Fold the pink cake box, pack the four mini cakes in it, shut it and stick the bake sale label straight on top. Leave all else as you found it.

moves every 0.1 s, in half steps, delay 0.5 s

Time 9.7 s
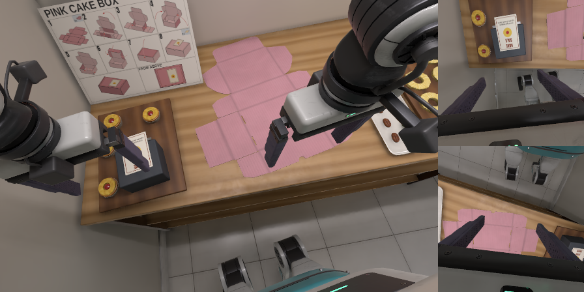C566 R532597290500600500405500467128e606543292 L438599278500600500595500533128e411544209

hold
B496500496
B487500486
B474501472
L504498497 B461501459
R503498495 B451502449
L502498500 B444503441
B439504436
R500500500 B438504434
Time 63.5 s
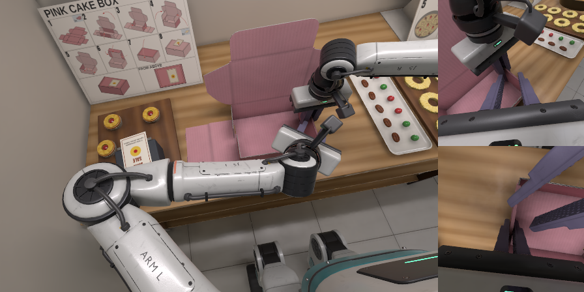C566 R554651332505600500401505486009e621569309 L552632319541564565585500447035e451577264

hold
hold
R500500500502500500497
hold
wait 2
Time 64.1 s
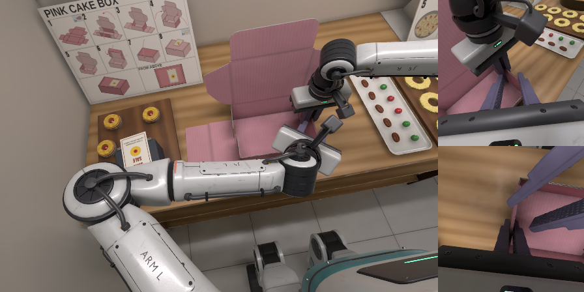C566 R554651331505600500401505486009e621569309 L552632319541564565585500447035e451577264

R502502500500500498500
R504502499499500496503
hold
hold
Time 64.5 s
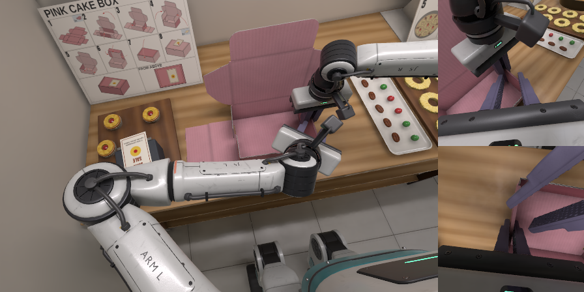C566 R554651331505600501401505486008e621569309 L552632319541564565585500447035e451577264

R502502500
hold
hold
hold
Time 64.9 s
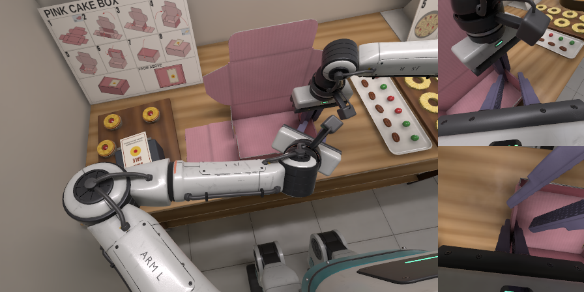C566 R554651331504600501401504487006e622569310 L552632319541564565585500447035e451577264

L500504500
L500508500
L498512500e500502500
R500500500 L498518498e500506500
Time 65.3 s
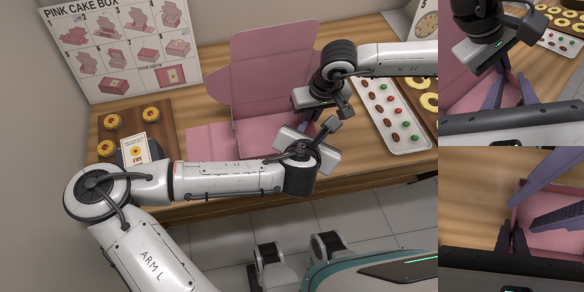C566 R554651331505600501401505487008e621569309 L552632319541564565585500447035e451577264

R500502500 L496522499e498508498
R500504500 L494526499
R500508500 L494530499
R500510500 L493532497
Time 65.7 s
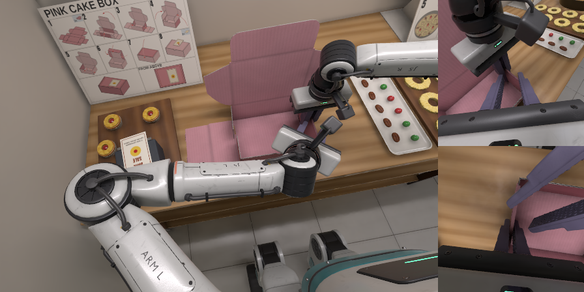C566 R554651331505600501401506487008e621569309 L552633319541564565584500446035e451577264

hold
hold
R500504500500500498497 L495526495
R500502500 L495520495
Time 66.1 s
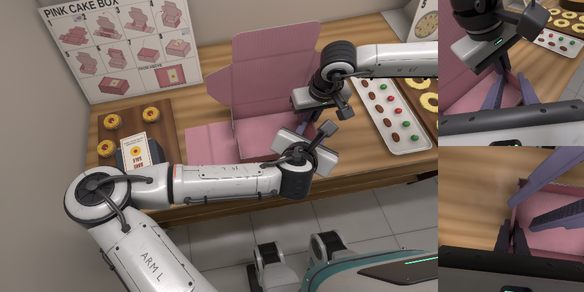C566 R554652332505600501401505487009e621570310 L552634320542562566584500446035e450578264

R500500500 L495518495
L495516495
hold
R502500500
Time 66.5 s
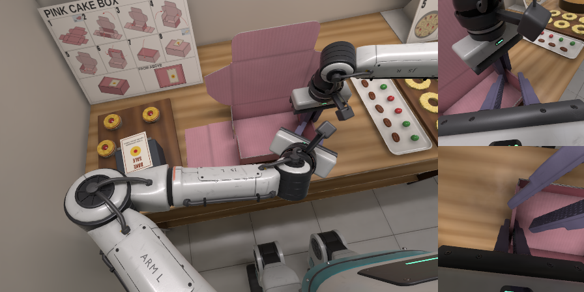C566 R554652332505600501401505487009e621570309 L552634320543561567584499446035e450579263

hold
L495516497
hold
L495518497
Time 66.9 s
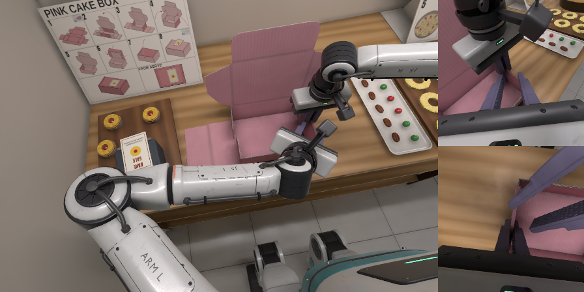C566 R554652331503600501401503486007e622570310 L551634320542562566585499447035e450579263

R502504500 L495522497
R502506500 L495526497
R502510500 L495530497
R502514500 L495532497
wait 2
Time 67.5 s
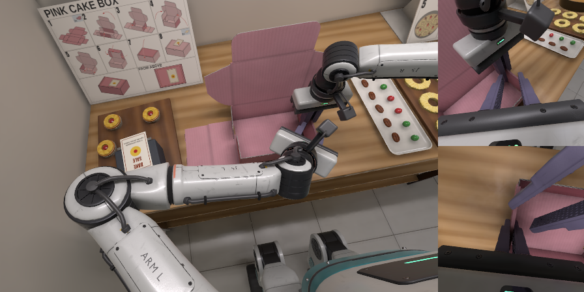C566 R554652331503600501401503486007e622570310 L551634320542562566584500446035e450578263

hold
hold
R502512500501500492512
R502510500 L498526498
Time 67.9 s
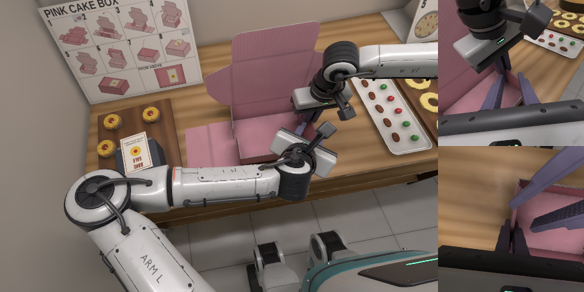C566 R554652331503600501401503486007e622570310 L551634319543561567584500446035e450579263

R502508500 L500518498
R502506500 L500510498
R502502500 L502502500
L502496500
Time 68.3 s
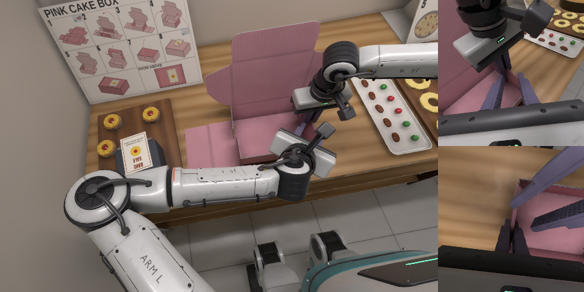C566 R554652331503600501401503486007e622570310 L551634319542562566584499446035e450579263

R500496502 L502490500
L500490500
R500500500500500500500 L500494500
R500500500500500500497 L500498500
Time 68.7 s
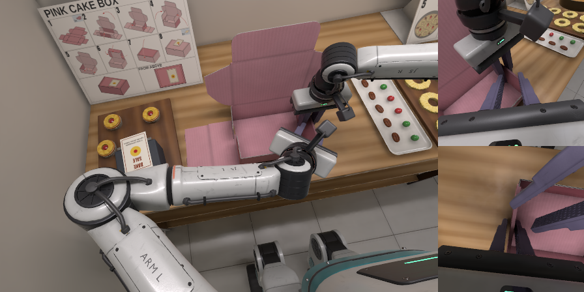C566 R554653331504600501401504486019e622570310 L551634319542563565585499447035e450579263

R500500500500500500509
hold
hold
hold
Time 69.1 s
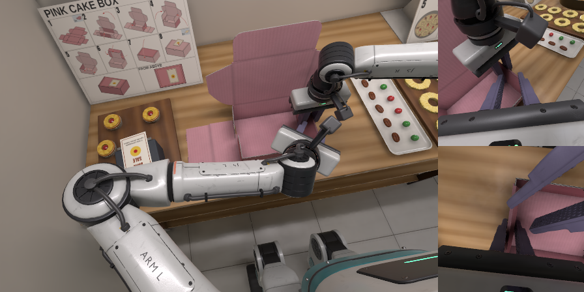C566 R554652331506600501401506486019e620570309 L551632319541564565585500447035e451577264

hold
hold
R500500500500500500494 L498502500494490489500
R498500498500500502500 L494502501487480480500
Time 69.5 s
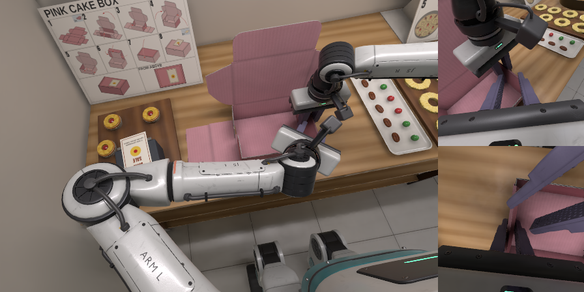C566 R554652331506600501401506486018e620570309 L551632319541564565585500447035e451576264

R498500498500498502500 L492504501484476476500
R498500498498498502500 L494504501485476478500e497516494
L498504500492484487500
R498502500500500502500 L500506500
L500506498
L500508500
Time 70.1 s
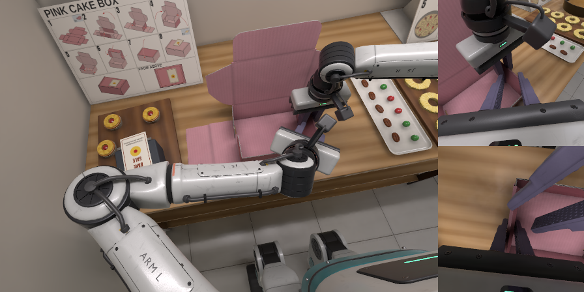C566 R554652331505600501401505486018e621570309 L551632319541564565588491453035e450579263

L500512500
L498516500
R500502500500500498500 L498514498
R502502500499500496500 L498514498498500500500
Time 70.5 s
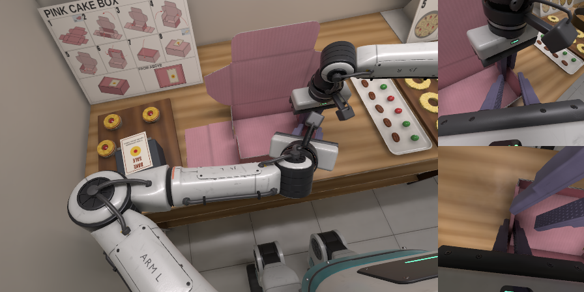C566 R553652331504600501401504486012e621570310 L550633319540564565591479465035e450581262

R502502500499500496500
R502502502501500494500
R504504501501500494500
R504504501501500494500
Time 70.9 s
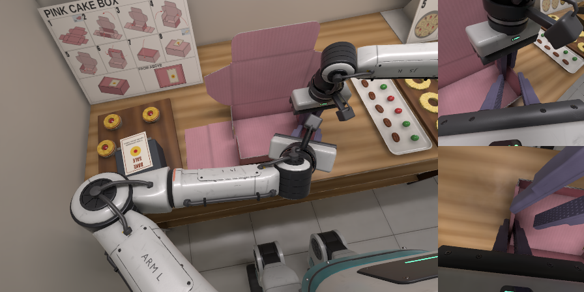C566 R553652331503600501401503486012e622570310 L550635319541564566591479464035e449583262

L498518498
R502502500499500496500 L496524499
R502504500 L496530499
R502506500 L494536499
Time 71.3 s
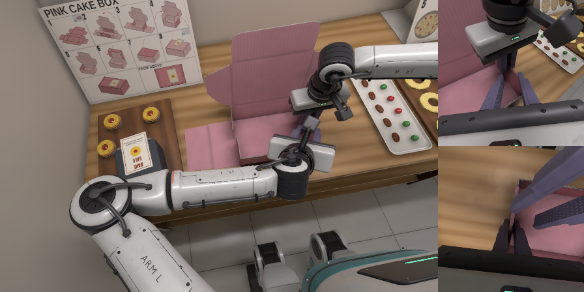C566 R554652331506600501401506486012e620570309 L550635319541563566591478464035e449584261

L494536499
hold
R500506502 L495536497
hold
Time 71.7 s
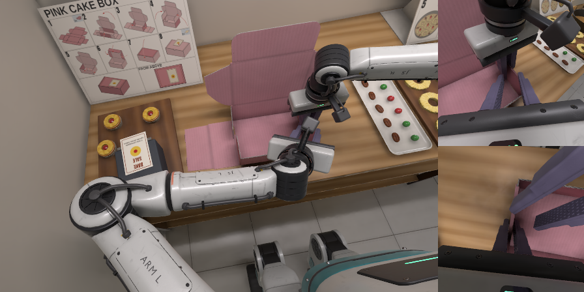C566 R554653331510600502401510486013e618570309 L550635319542562566591478464035e449584261

hold
hold
hold
hold
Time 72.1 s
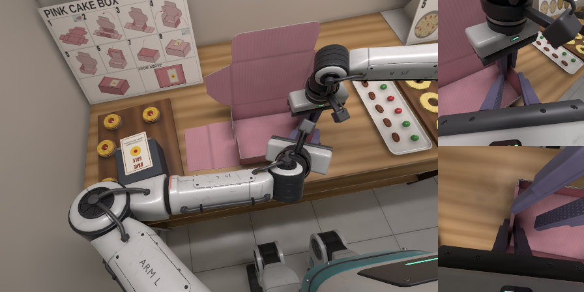C566 R554653331510600502401510486013e618570309 L550636319543561567590477463036e448585260

hold
hold
hold
hold
